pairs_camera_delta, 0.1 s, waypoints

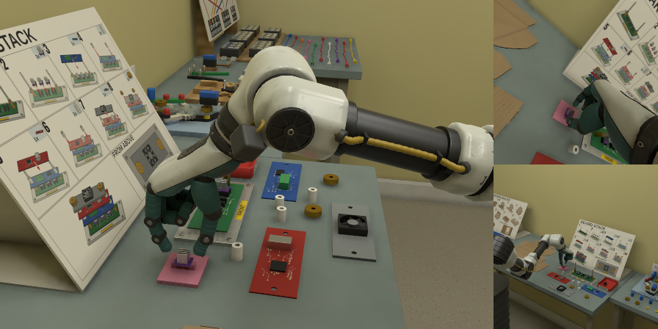R -77 95 610, -3 92 40, -99 -9 12, 14, tips 15 27 124, 15 68 126, 6 43 74, -10 40 66, -22 39 59. Base. Camera 372, 3 -92 -40

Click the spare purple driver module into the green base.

position x=+0 y=+5 z=+3 rotation rx=-0.1 ry=+0.3 rz=+0.4 grip=+1 thumb thumb_x=+0 thumb_y=-1 thumb_z=+0 index index_x=+0 index_y=+0 index_z=+0 middle middle_x=+1 middle_y=+0 middle_z=-1 ring ring_x=+0 ring_y=+0 ring_z=-1 little little_x=+1 little_y=+0 little_z=-1 | base forward=+0 left=+1 turn_left=+0.0
